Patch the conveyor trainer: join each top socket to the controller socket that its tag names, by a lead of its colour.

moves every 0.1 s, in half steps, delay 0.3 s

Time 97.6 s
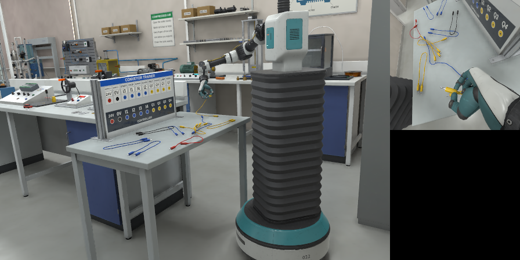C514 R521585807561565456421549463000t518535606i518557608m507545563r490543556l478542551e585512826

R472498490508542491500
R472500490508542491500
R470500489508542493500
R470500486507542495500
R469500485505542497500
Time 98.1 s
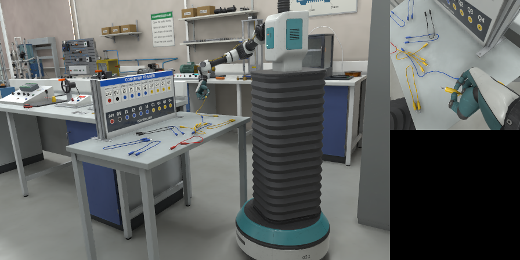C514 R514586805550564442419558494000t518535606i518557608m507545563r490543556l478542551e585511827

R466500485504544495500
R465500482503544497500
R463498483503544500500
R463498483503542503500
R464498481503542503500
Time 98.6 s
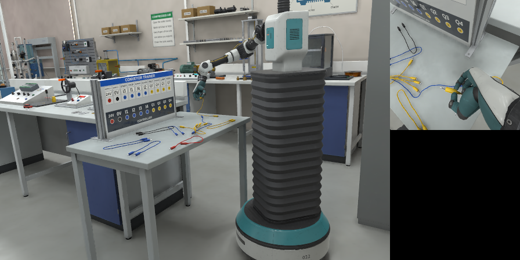C514 R506587802531565431425562524000t518535606i518557608m507545563r490543556l478542551e586511828

R462498480503544505500
R464498481506544505500
R467496481508542506500
R467496481508542506500
R470494483508542506500i501494496
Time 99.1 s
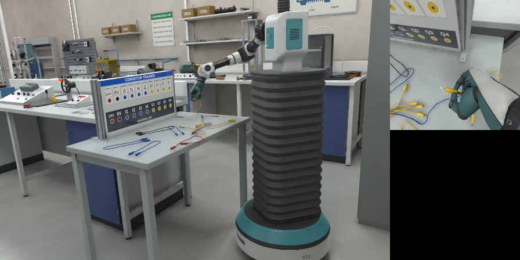C514 R496587798505567426438560550000t518535606i518557608m507545563r490543556l478542551e589516826

R470494486509544505500
R472492490509542505500
R472492493509542505500
R475494496507542503500i501494497
R477496494505544504500
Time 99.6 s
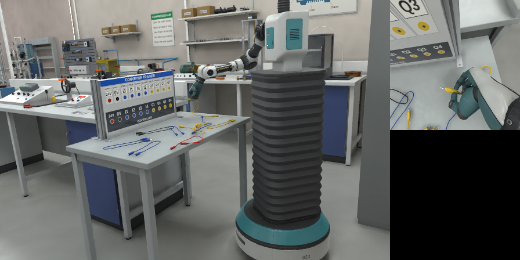C514 R487587795477571434457554572000t518535606i519557608m507545563r490543556l478542551e591530819

R478500495503544503500
R479502494503544500500
R481508492500542497500
R481512492498542496500
R481518492498542493500
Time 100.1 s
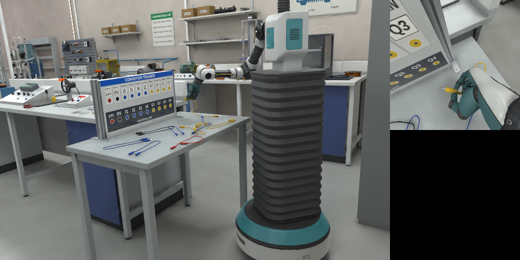C514 R480586794454573449483549586000t518535606i519557608m507545563r490543556l478542551e588544805

R479522491499542492500
R479526491499542489500
R476526491500542487500
R474526497501540486500
R473524499504538485500
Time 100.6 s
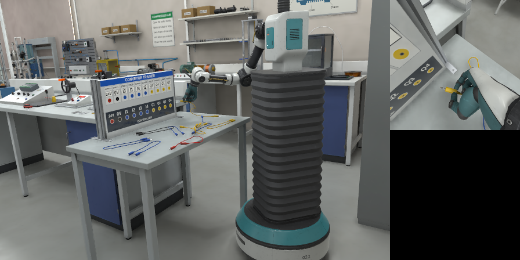C514 R475590794443575467516550585000t518535606i519557608m507545563r490543556l478542551e579553788

R478518502506532487500
R483510505506524489500
R492504504505514494500
hold
hold
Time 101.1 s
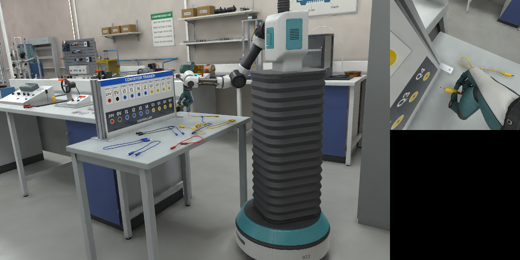C514 R469597794444582486547545576000t518535606i519557608m507545563r490543556l478542551e564552772

hold
R501496498
hold
R500496500
R497494507503506505500
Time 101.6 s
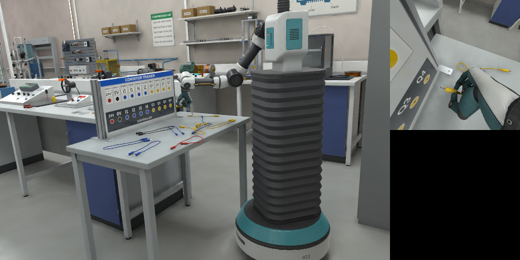C514 R468598795446583491553542574000t518535606i519557608m507545563r490543556l478542551e560550769

R490490515505510509500
R481492521507510508500
R475494521
R475496518
R482494513
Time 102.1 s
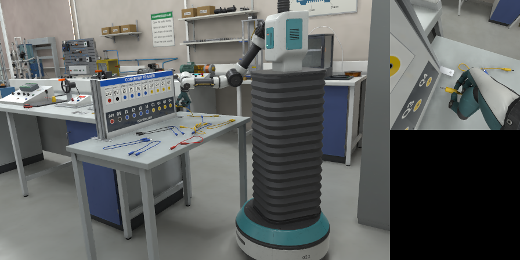C514 R466597797442582495554543573000t518535606i519557608m507545563r490543556l478542551e560550769

R491494508
hold
hold
hold
hold
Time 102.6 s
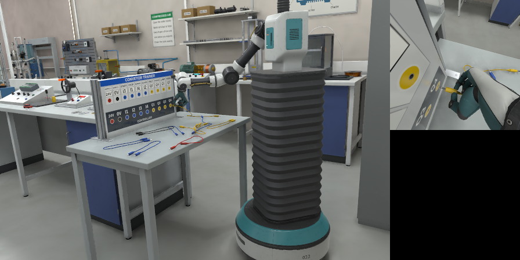C514 R461597801442581497555542572000t518535606i519557608m507545563r490543556l478542551e555546768

hold
hold
R501498498
hold
R503496500
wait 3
R499496502
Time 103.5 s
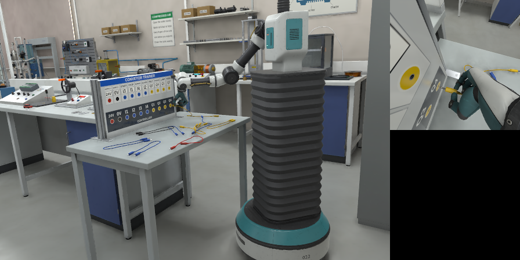C514 R461597801442581497555542572000t518535606i519557608m507545563r490543556l478542551e554546768

R496496505
R492494507
R493494505
R495494503
hold
R503496500
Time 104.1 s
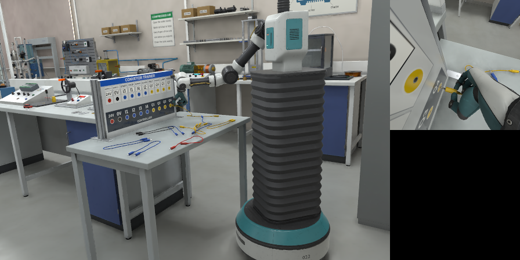C514 R460597802442581497555542573000t518535606i519557608m507545563r490543556l478542551e553545768

hold
hold
R501496498
R498496499
R497496500500500503500
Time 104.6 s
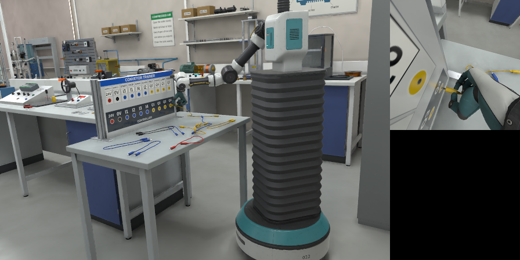C514 R459597802442581497555542572000t518535606i519557608m507545563r490543556l478542551e552544768

R496496502
R495496503502502504500t501506498i502493496
R493494505503502503500t501507497i502492495
R492494504505502504500t502508497i502491495
R492494504t501510496i501489493
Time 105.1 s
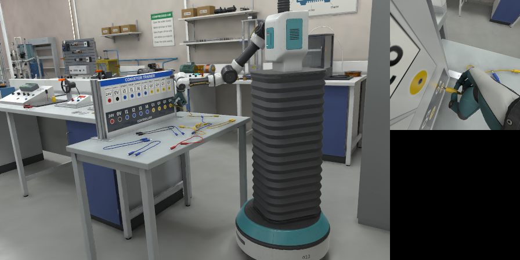C514 R459597802441581497554542572000t518535606i518557608m507545563r490543556l478542551e552544768

Rt502511495i502488492
R496494502500500503500
hold
hold
hold
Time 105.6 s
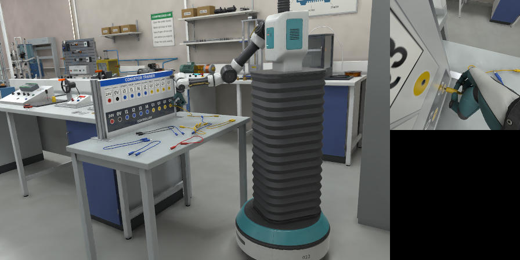C514 R457597803440580499555542573000t518536606i518557608m507545563r490543556l478542551e551544768

Rt503518490i504482487m500500501r500500501l500499501
R493492502t505525484i506476481
R491492505t505525483i506476480
R487490507t505525483i506475480m500500499r500500499
R485490509i506475479l501501499
R483490512
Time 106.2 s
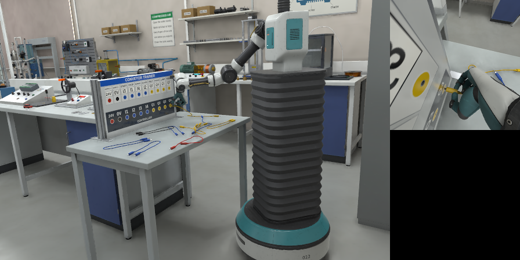C514 R457597804439580499555542572000t517537606i518557608m506545564r490543557l478541552e551544768

R483490512
R484490510
R484488510t505525482i506475480
R483488512
hold
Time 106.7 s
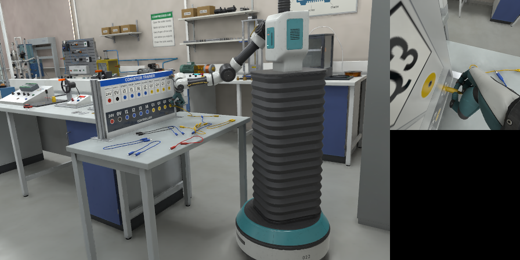C514 R456597804440580499555542572000t517537605i518557608m507545563r490543556l478542551e549541767

hold
hold
R492490507
R497492503
R502494501
R507494498
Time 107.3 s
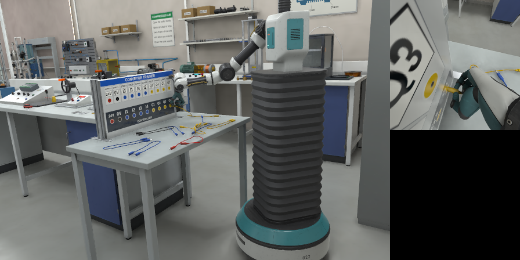C514 R455597804440580499555542572000t515538605i518558608m507545563r490543556l478542551e548540767

hold
hold
hold
Rt503514492i503485491
R503494500t499500500i500499500
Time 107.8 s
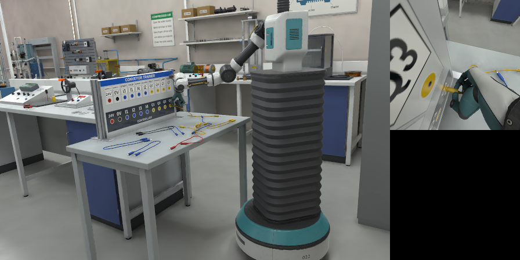C514 R456597804439579499554542572000t516538605i518557608m507545563r490543556l478542551e550543768

Rt500498500i500502500
R503494500t500496500i499504500
R504492501t501494500i499506499m500499503r500499502l500499501
R507486501t501494500m500499506r500496504l501497503
R513480500t501497500r500499505l500499504
R518472499i500500499m500500506r500499503l500499503
R527466499505492497500t501501501i500499500m500500506r499501505l500499506
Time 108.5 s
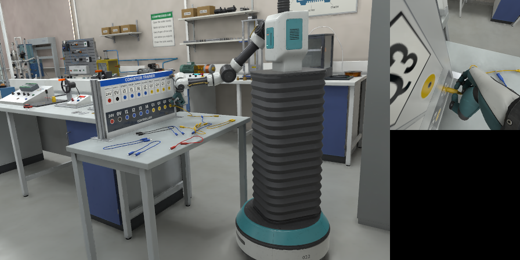C514 R456597804439579499554542573004t516533606i518561608m507544563r490543556l478542551e550543768

R539462493511484493500
R554460484516474487500m500500503
R569458478518470484500r500500502
R577464478516466480500
R576476482513466477500
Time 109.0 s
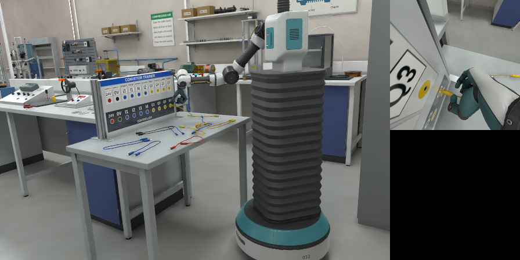C514 R461591804441580499552539576008t517531606i518564608m507543573r490541563l478539558e556546771

R571490488509466473500r500499501
R563500492507466472500
R555506496506464474500
R544506497503464477500
R532502498500462477500
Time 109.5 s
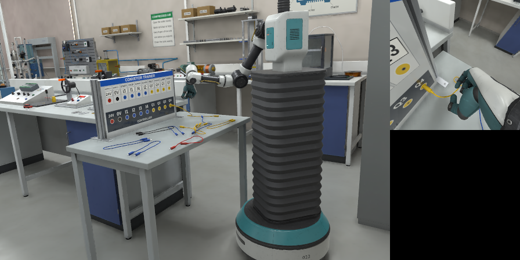C514 R478585800455589495534522591007t518531607i518564608m507543574r490541565l478539559e570554777

R521498496499462479500
R514496496499460482500
R509496495497460485500
R507498495495460483500
R508498496495460483500
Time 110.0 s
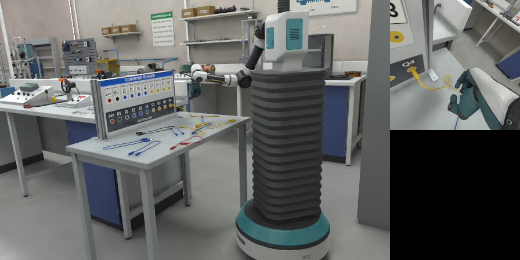C514 R488587800477596487509515598007t518531607i518564608m507543574r490540566l478539559e577554783

R510500498497460482500
R513502497497460482500
R513504497495460483500
R513504497495460483500
R515504497495460483500
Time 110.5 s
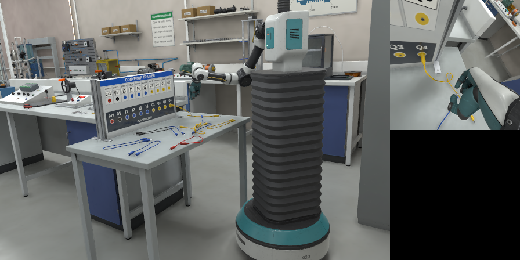C514 R491587799496598480479519596007t518531607i518564608m507543574r490540566l478539559e578552789

R517504498495460483500
R520504498495462483500
R520504498494460482500
R521504499494460482500
R521504499493460484500
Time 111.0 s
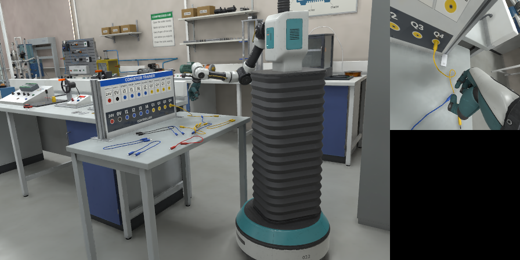C514 R495589798517596479452527583007t518531607i518564608m507543574r490540566l478539559e579550794

R522502498493460484500
R522502498491460485500
R524502496491460485500
R524502499491460485500
R524500496490460487500
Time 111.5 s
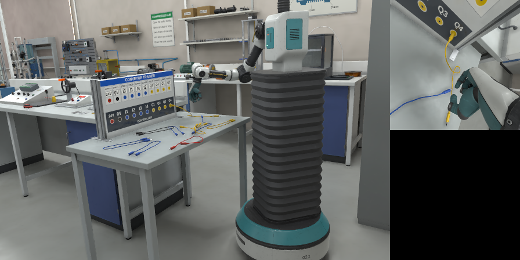C514 R500590799536591482432539563007t518531607i518564608m507543574r490540566l478539559e580547798

R525500497490460487500
R525500497489460488500
R525500497489460488500
R525500497489460488500
R527502496487460487500
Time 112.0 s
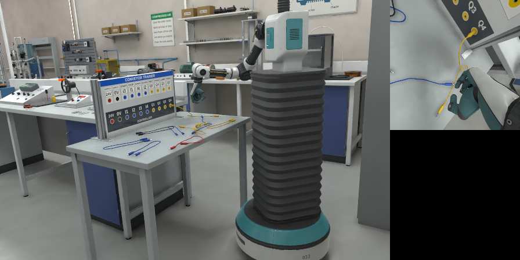C514 R507591799551585491421551534007t518531607i518564608m507543574r490540566l478539559e582544803

R527500496486462489500
R527500496486462489500
R527498496485460490500
R528500497485460490500
R528500497483460492500
